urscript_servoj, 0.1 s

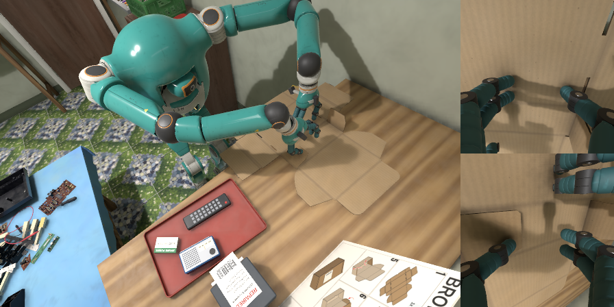R joints 107 10 -62 47 84 -63 -36, 602 209 866, 13 50 -86, -5 87 50, 58, tips 0 -37 146, 12 38 147, -12 38 147. L joints 89 81 -67 105 -94 76 135, 527 300 840, 14 -3 -99, 3 100 -2, 60, tips 0 39 145, 12 -37 146, -12 -38 147. Torso joints 402. Base. Camera 883 -214 1523, -53 25 -81, 60 78 -16
servoj([1.8723, 0.1815, -1.0859, 0.8218, 1.4737, -1.1075, -0.6268]) # right
rq_move(139) # right
set_thumb([0.000, -0.037, 0.146]) # right
set_index([0.012, 0.038, 0.147]) # right
set_middle([-0.012, 0.038, 0.147]) # right
servoj([1.5535, 1.4086, -1.1729, 1.8394, -1.6362, 1.3199, 2.3647]) # left
rq_move(134) # left
set_thumb([0.000, 0.039, 0.145]) # left
set_index([0.012, -0.037, 0.146]) # left
set_middle([-0.012, -0.038, 0.147]) # left
set_torso([0.402])
set_base([0.000, 0.000, 0.0000])

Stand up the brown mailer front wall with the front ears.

servoj([1.9080, 0.2435, -1.0659, 0.9284, 1.4648, -1.1609, -0.5288]) # right
rq_move(134) # right
set_thumb([0.000, -0.039, 0.146]) # right
servoj([1.5488, 1.4023, -1.1830, 1.8446, -1.6594, 1.3189, 2.3779]) # left
rq_move(131) # left
set_index([0.012, -0.040, 0.148]) # left
set_middle([-0.012, -0.038, 0.146]) # left
